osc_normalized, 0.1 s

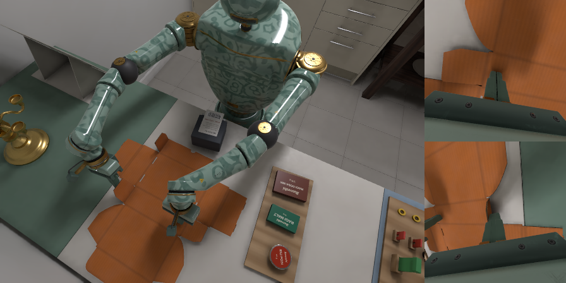R 746 -184 58, 22 34 -91, 9 -94 -33, 0. L 738 69 17, 24 1 -97, 1 -100 0, 0. Base. Camera 792 211 803, -42 -21 -88, -47 88 1

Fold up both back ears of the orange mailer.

[-0.001, 0.084, -0.020, -0.050, 0.000, -0.011, 0.97, 0.000, 0.000, 0.000, 0.000, 0.000, 0.000, 0.91, 0.000, 0.000, 0.000]
